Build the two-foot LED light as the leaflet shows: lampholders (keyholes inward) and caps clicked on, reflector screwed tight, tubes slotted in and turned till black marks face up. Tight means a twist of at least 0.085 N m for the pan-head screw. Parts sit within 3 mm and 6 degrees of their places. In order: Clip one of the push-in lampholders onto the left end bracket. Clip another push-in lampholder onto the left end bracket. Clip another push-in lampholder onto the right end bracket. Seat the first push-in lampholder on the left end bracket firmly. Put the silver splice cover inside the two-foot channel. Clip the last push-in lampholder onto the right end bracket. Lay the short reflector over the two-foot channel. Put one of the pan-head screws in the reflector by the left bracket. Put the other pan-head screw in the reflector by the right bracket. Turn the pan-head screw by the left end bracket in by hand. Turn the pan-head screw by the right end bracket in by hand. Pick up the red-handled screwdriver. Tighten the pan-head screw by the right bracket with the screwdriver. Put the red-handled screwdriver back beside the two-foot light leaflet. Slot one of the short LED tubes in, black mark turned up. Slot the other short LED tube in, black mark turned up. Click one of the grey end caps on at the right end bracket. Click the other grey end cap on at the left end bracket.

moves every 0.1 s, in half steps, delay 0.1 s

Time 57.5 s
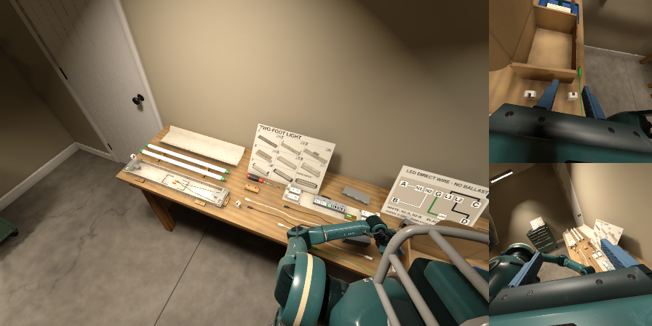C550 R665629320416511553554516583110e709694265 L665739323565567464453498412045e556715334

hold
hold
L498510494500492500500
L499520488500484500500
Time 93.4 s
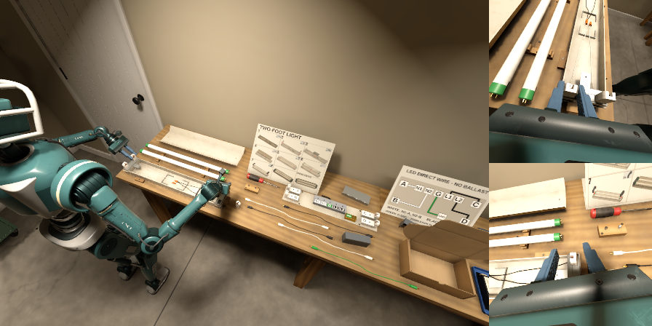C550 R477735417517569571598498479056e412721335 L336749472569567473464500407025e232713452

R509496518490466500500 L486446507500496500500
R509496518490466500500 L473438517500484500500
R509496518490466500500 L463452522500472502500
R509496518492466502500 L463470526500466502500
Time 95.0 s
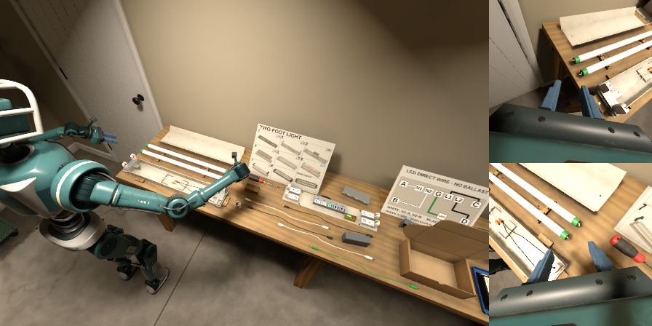C550 R483733428472581552588500547066e435697359 L307731493562566542557500418037e205702440

L459494528500458500500
L461494526500460500500
L459494526498462500500
L461492524500462500500
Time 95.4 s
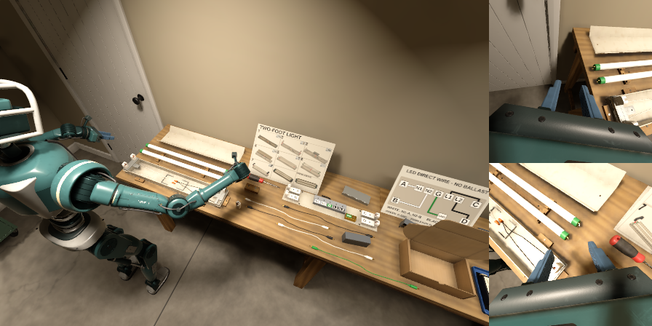C550 R483733428472581552588500547066e435697359 L299730498547566558578499438037e205704437

L463494522500464500500
L469496517500470500500
L479496513500480500500
L490498506500490502500
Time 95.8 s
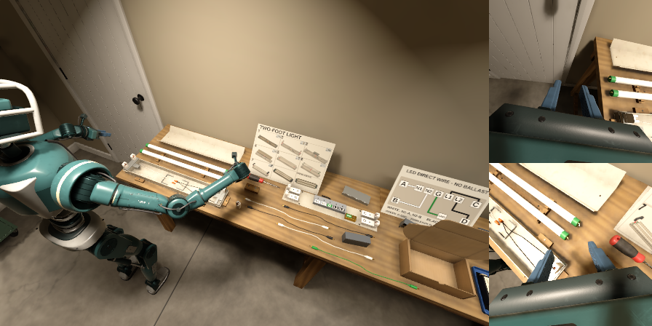C550 R483733428472581552588500547066e435697359 L292729502533566567590499456037e207707436

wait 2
L500500500
hold
B500499500
B499498501
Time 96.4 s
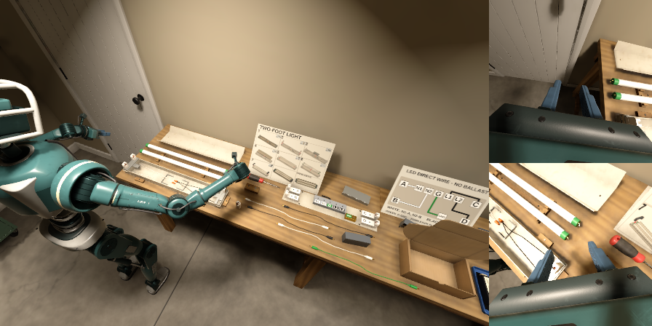C550 R483733428472581552588500547066e435697359 L292728502532566568590500457037e207707436

B499496501
B499494502
B498493502
R500500500 B497491503
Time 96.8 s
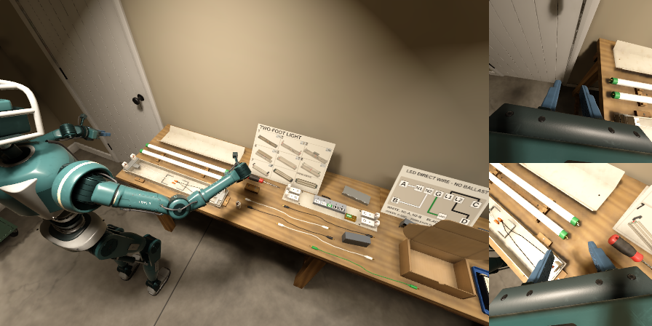C550 R485733427472581552588500547066e437697358 L293728501532566568591500458037e208707434

B497490503
B497488504
B497487504
B496485505
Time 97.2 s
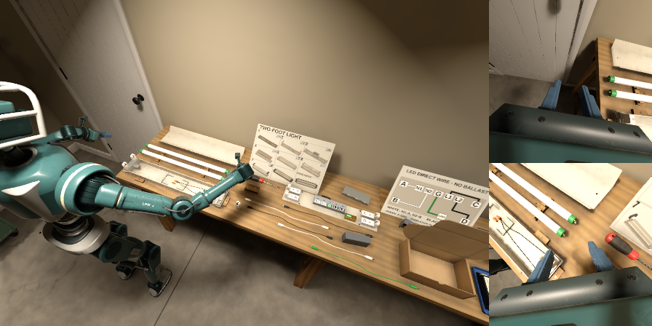C550 R488733426472581552588500548066e441697357 L296728498531566568591500459037e212707430

B496483505
B495482506
B495481506
B495480507
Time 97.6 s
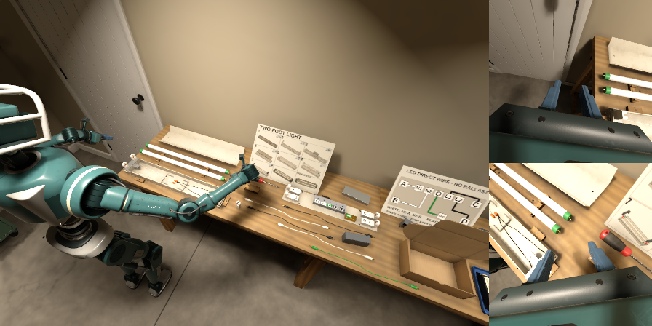C550 R493733425471581551587500550066e448697354 L300728493530566569592500460037e217707423

B494478507
B494476508
B493474508
B493474508
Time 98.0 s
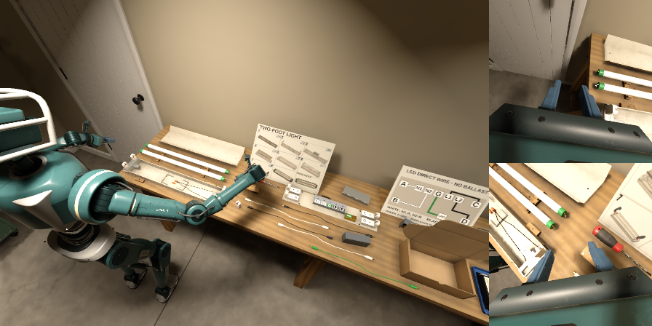C550 R501733423470581551586500552066e457697351 L305728487528566569593500462037e224707415

B493473509
B493472509
B492470510
B492469510
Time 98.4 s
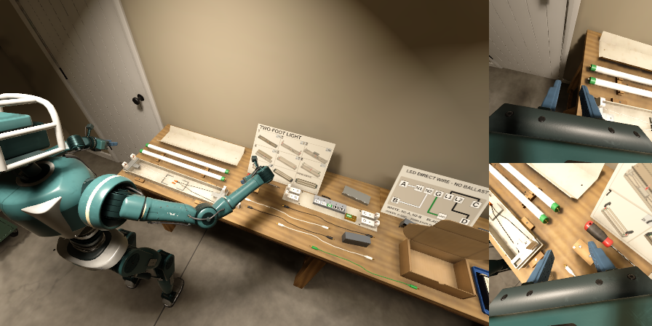C550 R509733421468581550584500554066e467697348 L312728479526566570594500465037e233707406

B492468510
B492466510
B491466511
B491465512
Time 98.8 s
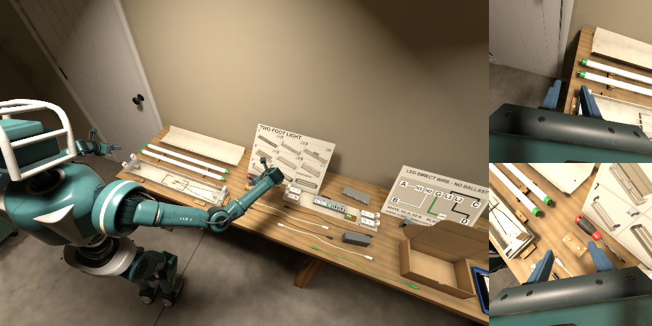C550 R519733419467581549582500557066e479697345 L321728471524566571595500468037e244707395

B491465512
B490463512
B490462512
B490462512
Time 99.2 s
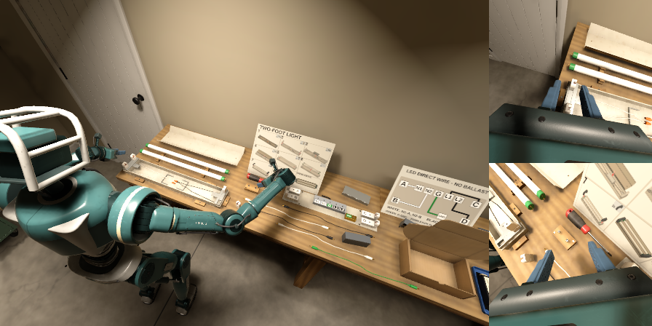C550 R530733417465581547580500559066e493697341 L330728462522566572596500471037e256707383

B490461512
B490460513
B490460513
B490460513
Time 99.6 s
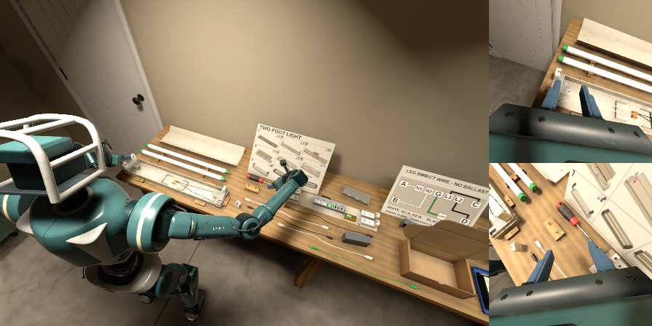C550 R542733415463581546578500563066e508697338 L340728452519566572597500475037e270707371

B490459513
B489459513
B489458513
B489459513
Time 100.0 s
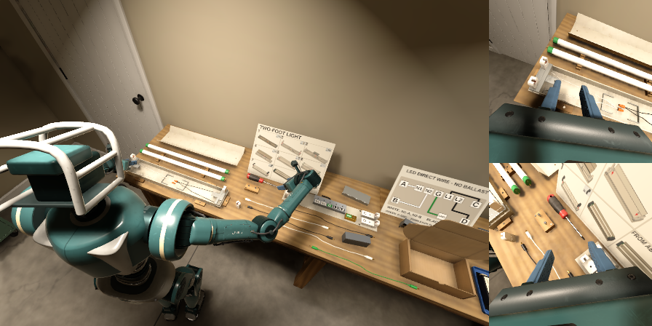C550 R555733413461581545576500565066e524697336 L352728443516566573598500479037e284707359

B490458514
R500500500 B490458514
B489458513
B489458513
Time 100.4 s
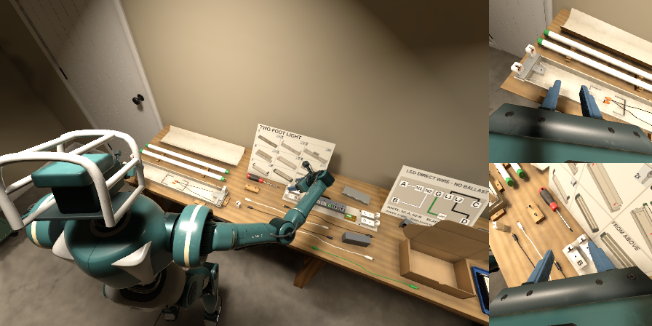C550 R568733413460581543573500568066e540697334 L364728434513566574598500483037e300707348

B489458514
B489458514
B489457513
B490459513
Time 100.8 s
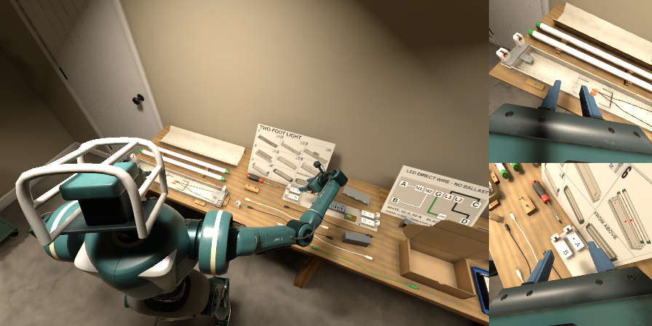C550 R581733412458581541570500571066e557697332 L376728426510566574599500487037e316707336

B490459513
B490459513
B489460513
B489460513
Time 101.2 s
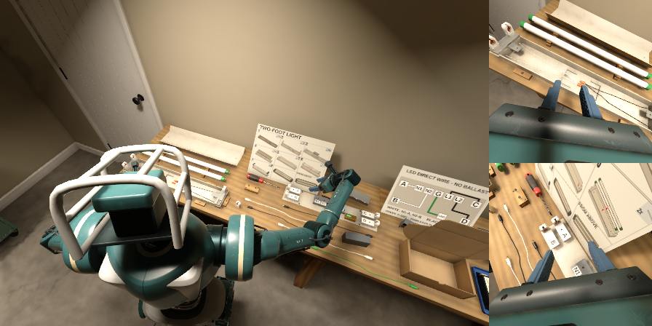C550 R594733413456581540567500574066e572697332 L389728418507566574600500490037e332707326

B490461513
B491462512
B491462512
B490463512
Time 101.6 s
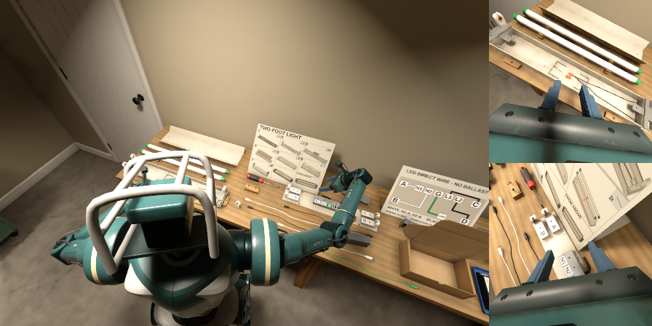C550 R606733413455581538564500576066e587697332 L401728411504566575600500494037e347707317

B490464512
B491465511
B491465511
B492466511
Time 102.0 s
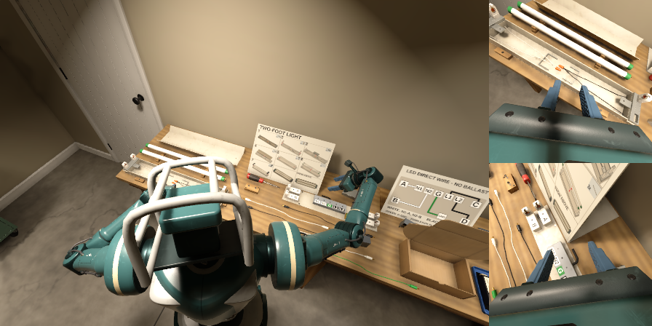C550 R617733414454581536562500579066e601697332 L412728405502566575600500497037e361707310

B492467511
B492469510
B492470509
B492471509
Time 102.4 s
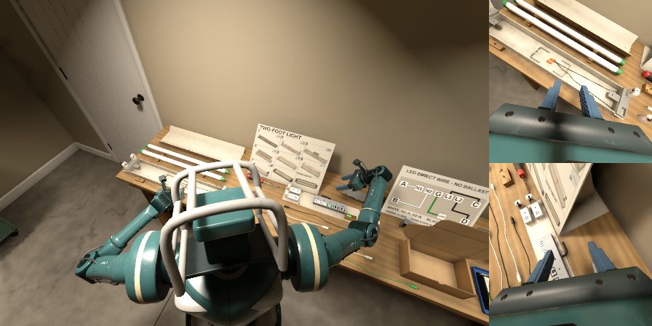C550 R627733415453581535559500580066e614697333 L422728400500566575600500501037e374707303

B493472509
B493473509
B493475508
B494476508
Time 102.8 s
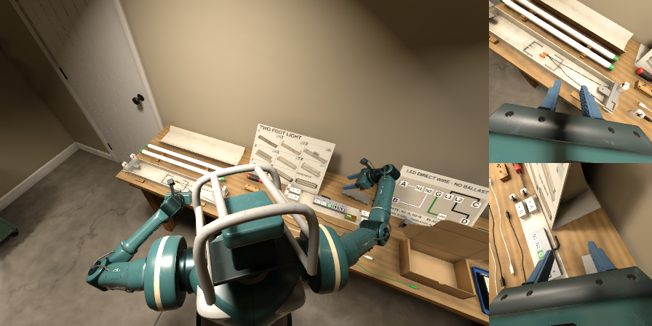C550 R635733417452581534557500582066e624697334 L431728396498566575600500503037e386707298

B494477507
B494478507
B494480506
B495482506
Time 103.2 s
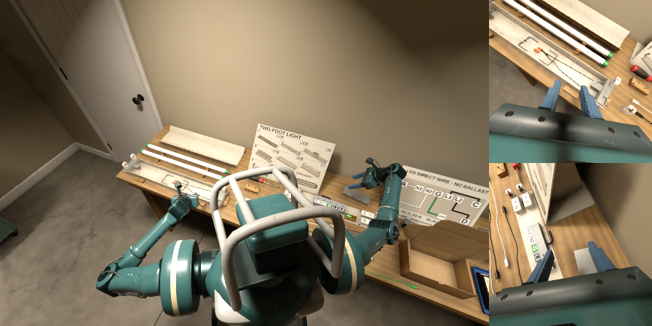C550 R642733418451581533556500583066e632697334 L438728393496566575600500505037e395707294

B496483506
B496484505
B496486504
B497488504
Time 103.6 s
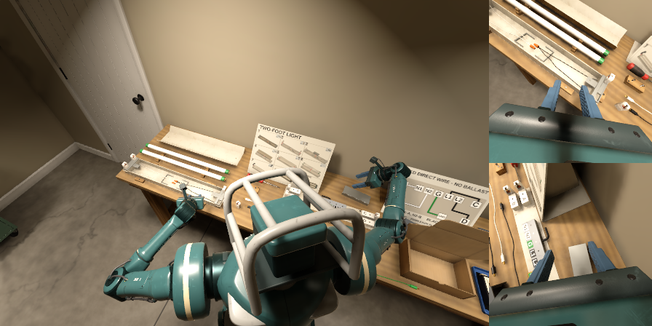C550 R647733419450581532554500584066e639697335 L443728391495566575600500507037e402707291

B497489504
B498490503
B498492502
B498494502
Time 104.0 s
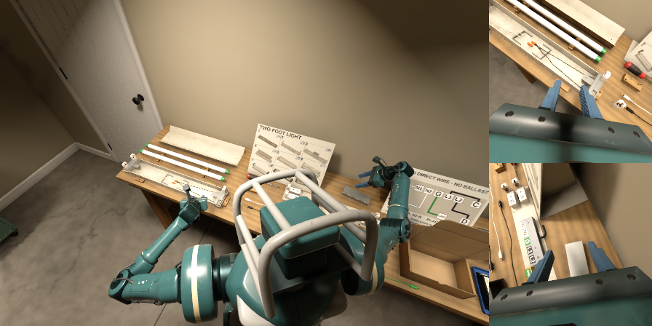C550 R650733419450581532554500584066e642697336 L447728389494566575600500508037e406707289

B499496502
B499497501
hold
hold
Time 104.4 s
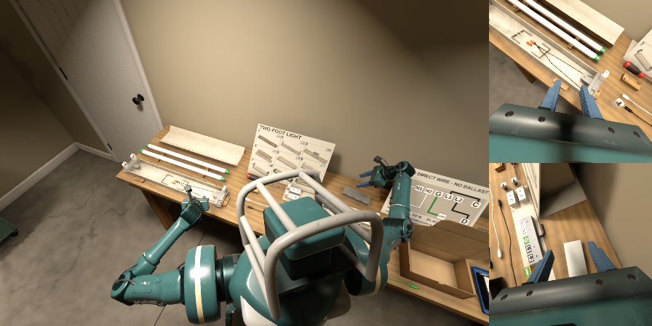C550 R651733420450581531553500585066e644697336 L448728389494566574600500508037e407707289

hold
hold
hold
hold
R502516498
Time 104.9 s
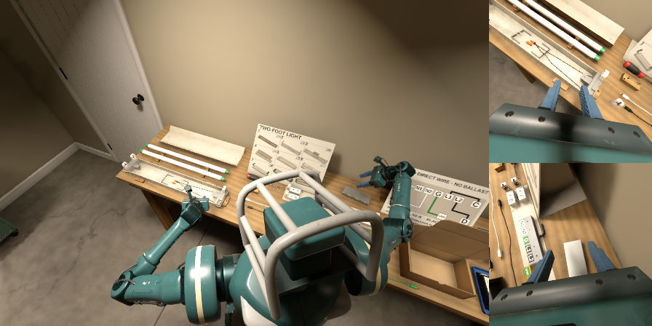C550 R651733420450581531553500585066e644697336 L448728389494566574600500508037e407707289

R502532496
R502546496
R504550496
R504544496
